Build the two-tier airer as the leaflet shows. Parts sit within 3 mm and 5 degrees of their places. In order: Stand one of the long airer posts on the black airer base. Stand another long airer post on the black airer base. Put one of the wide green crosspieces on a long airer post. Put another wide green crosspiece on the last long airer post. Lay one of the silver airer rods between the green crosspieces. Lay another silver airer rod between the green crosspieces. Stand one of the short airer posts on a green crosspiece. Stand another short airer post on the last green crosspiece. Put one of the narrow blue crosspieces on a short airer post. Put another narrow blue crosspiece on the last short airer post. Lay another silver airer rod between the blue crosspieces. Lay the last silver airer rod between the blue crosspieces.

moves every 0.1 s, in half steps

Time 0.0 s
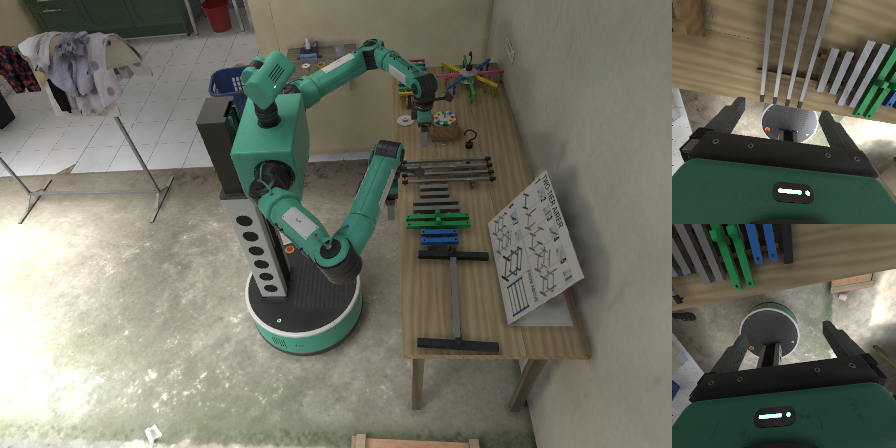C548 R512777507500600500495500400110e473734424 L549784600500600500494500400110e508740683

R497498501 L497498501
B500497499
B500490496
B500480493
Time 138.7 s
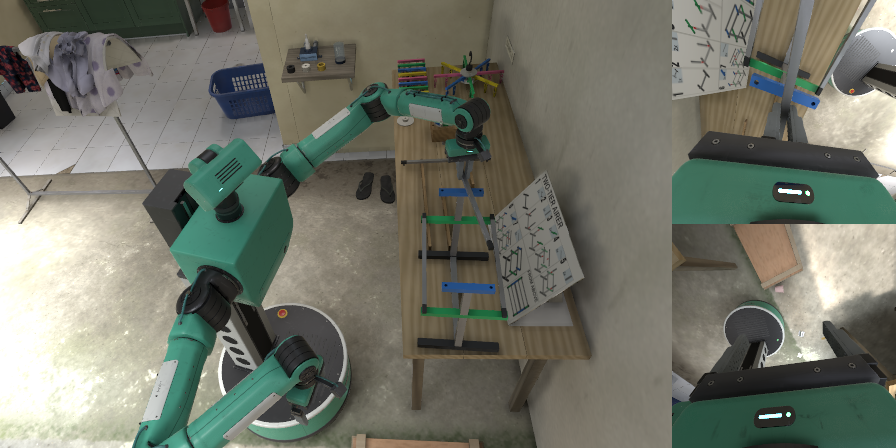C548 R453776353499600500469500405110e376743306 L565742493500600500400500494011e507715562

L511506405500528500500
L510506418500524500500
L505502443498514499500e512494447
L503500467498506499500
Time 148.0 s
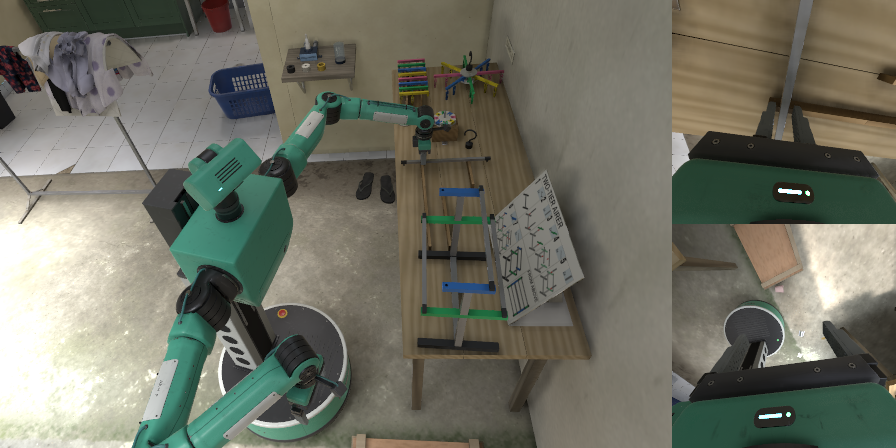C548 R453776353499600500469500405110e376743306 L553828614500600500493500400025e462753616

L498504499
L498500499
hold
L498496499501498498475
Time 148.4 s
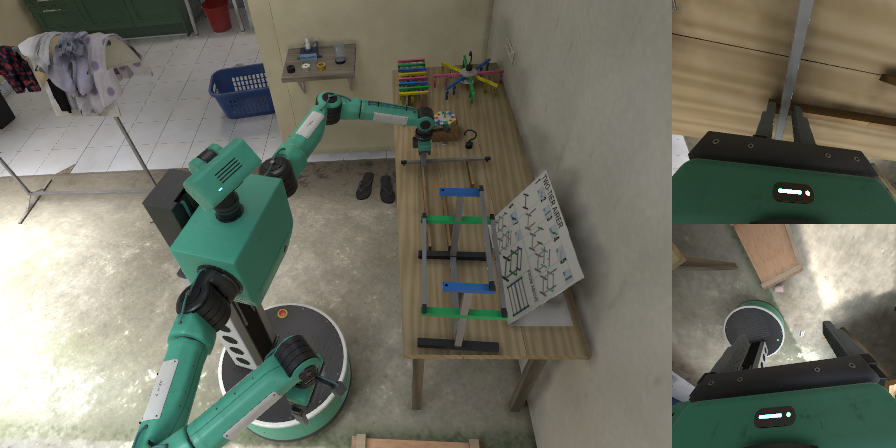C548 R453776353499600500469500405110e376743306 L553829614500600500493500400025e462753616

hold
L498498499500500500500
hold
hold
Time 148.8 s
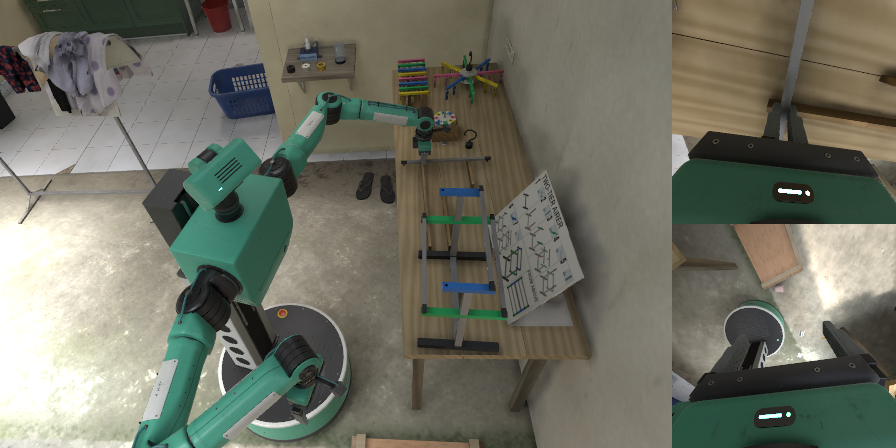C548 R453776353499600500469500405110e376743306 L553829614501600500494500400011e462753616

hold
L497484501
L497468498
L498452492500504500500
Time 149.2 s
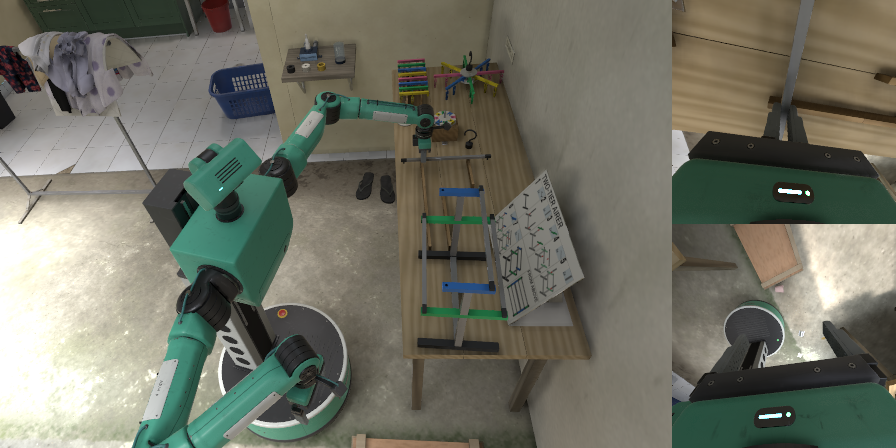C548 R453776353499600500469500405110e376743306 L553825613500600500494500400011e461753616

L498438483500508500500
L500422463500516500500
L502412445500522500500
L500408436500526500500
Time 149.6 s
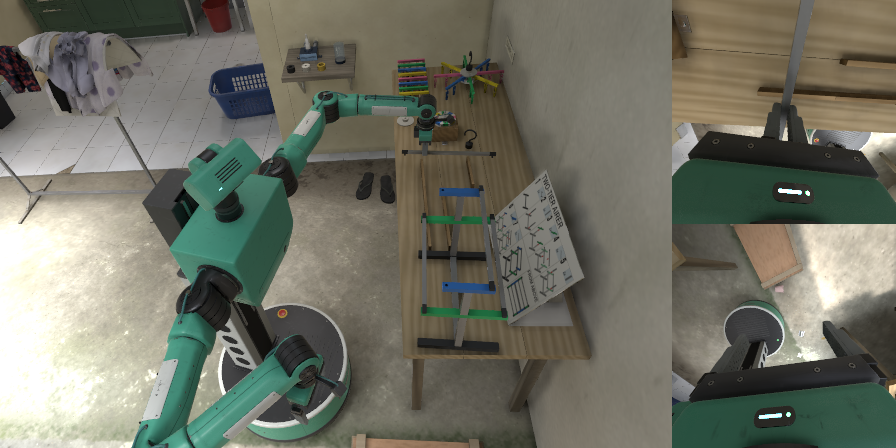C548 R453776353499600500469500405110e376743306 L554808605500600500481500402011e460752617

L500408433500530500500
L501408431500530500500
L501408431499530502500
L502408432499530502500
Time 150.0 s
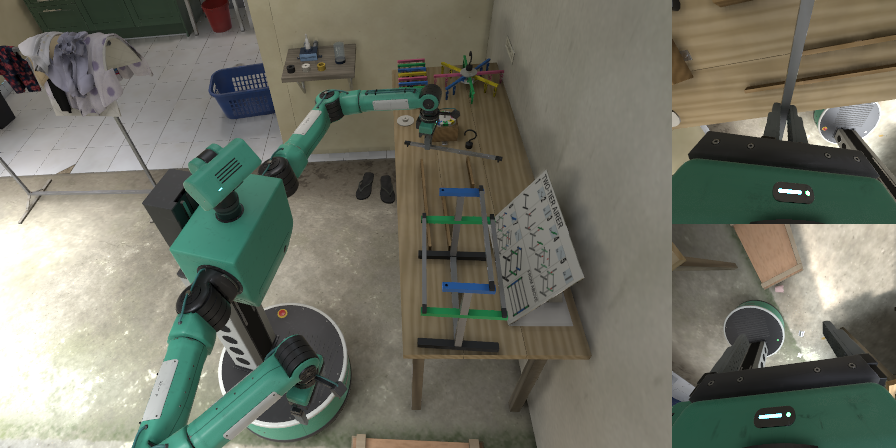C548 R453776353499600500469500405110e376743306 L554788590500600500459500409011e464750615

L502410429500530500500
L501410431500530500500e538474478
L500408433500530500500e536466477
L501408431498530499500
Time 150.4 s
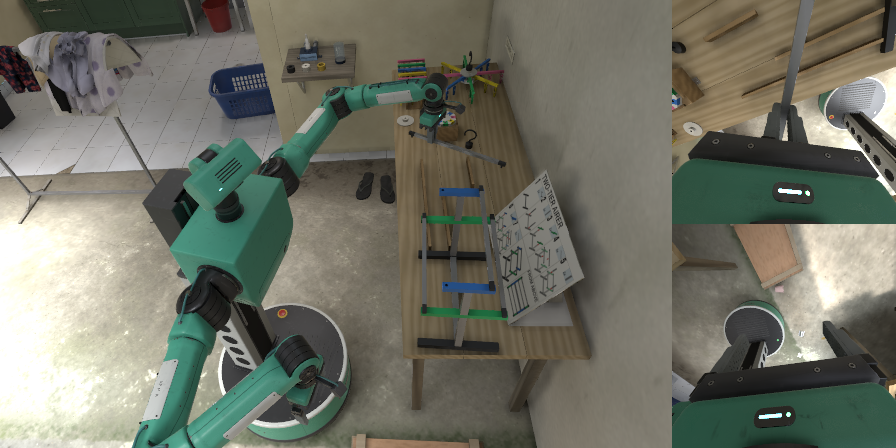C548 R453776353499600500469500405110e376743306 L555769575500600500439500421011e472744611

L502410429499530502500
L501412427499530502500
L503416423500530500500
L500426417498532499500e542454460
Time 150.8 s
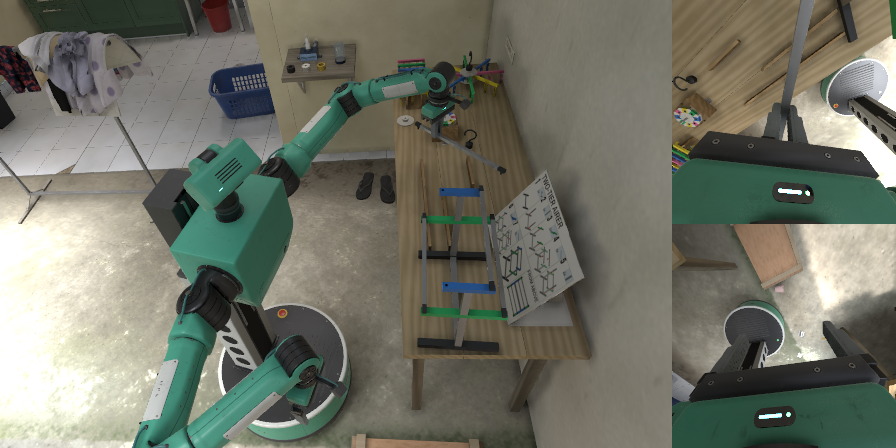C548 R453776353499600500469500405110e376743306 L555750559499600500422499437011e482736603

L500436408498534499500e537442457
L500448401500534500500e533434452
L499462393500532500500e530432448
L500476392498532499500e530446448
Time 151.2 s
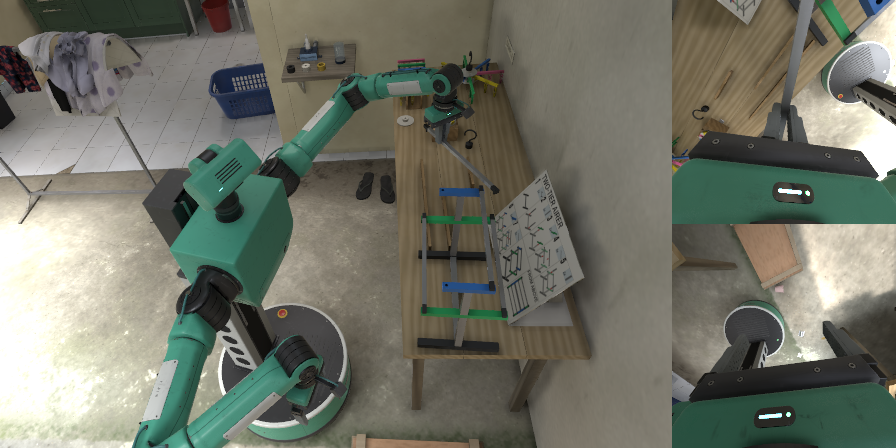C548 R453776353499600500469500405110e376743306 L555741539499600501410499456011e489723593

L500488389497532501500e538464443
L500498389497530501500e541476441
L500504389498528499500e543480437
L500504389498530499500e544482433
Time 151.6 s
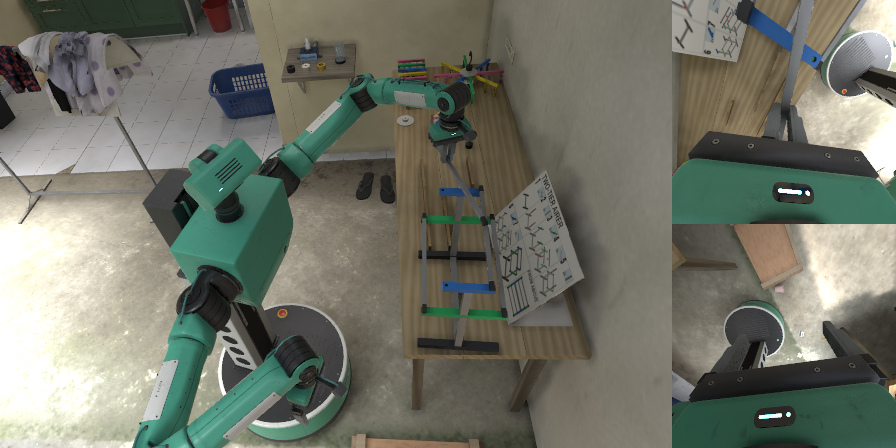C548 R453776353499600500469500405110e376743306 L556741512499600500402499480011e497716580

L500504389500530500500e542484427
L500506389500530500500e540486424
L499506391497530501500e537488420
L498504400497526501500e532492424
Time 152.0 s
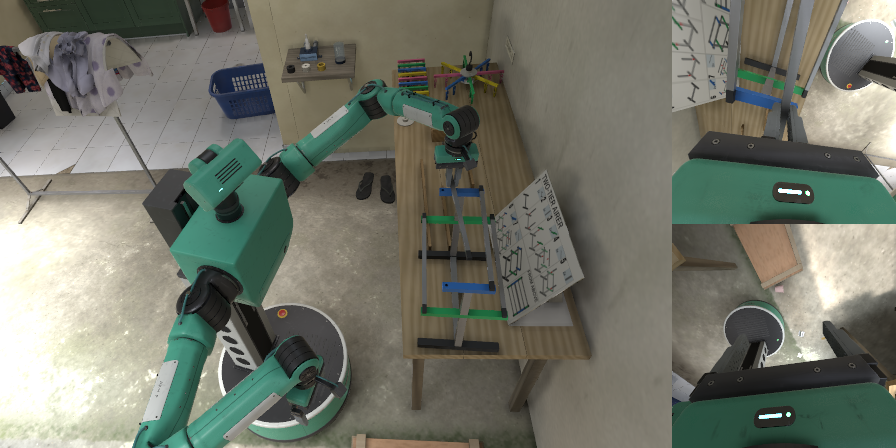C548 R453777353499600500469500405110e376743306 L556742488498600500400498503011e505713564

L498504411498522499500e528494428
L499502437498516499500e520496445
L499500462e511498465
L497500485498502499500
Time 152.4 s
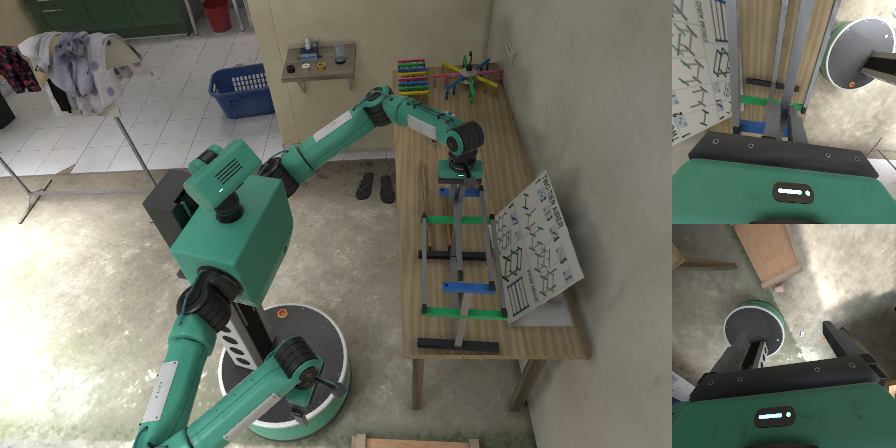C548 R453777353499600500469500405110e376743306 L556743475498600500401498512011e509711553

hold
L499498502
hold
hold
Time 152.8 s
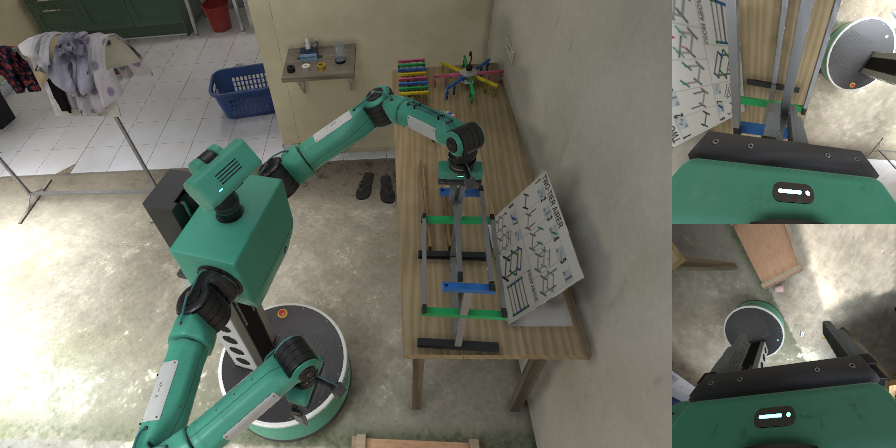C548 R453776353499600500469500405110e376743306 L556743474498600500401498513011e509711552

L498498503
hold
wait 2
L486504504
L474508506
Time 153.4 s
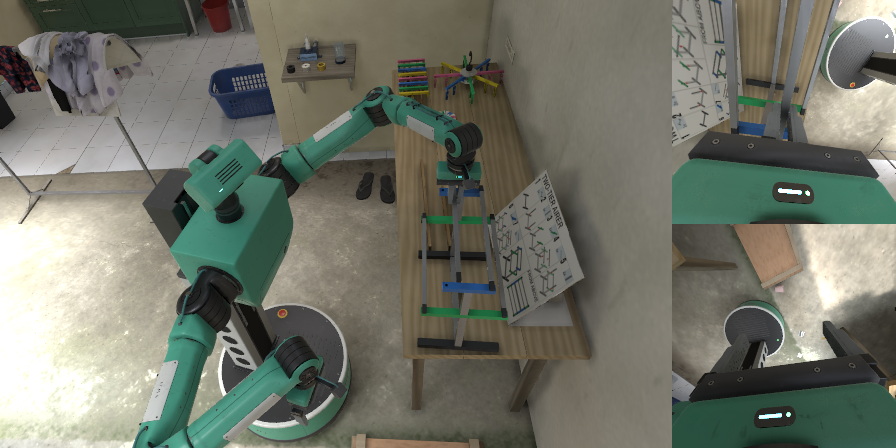C548 R453777353499600500469500405110e376743306 L554744475498600500401498513011e509712553

L464514509
L463520508
L475518507
L491514504
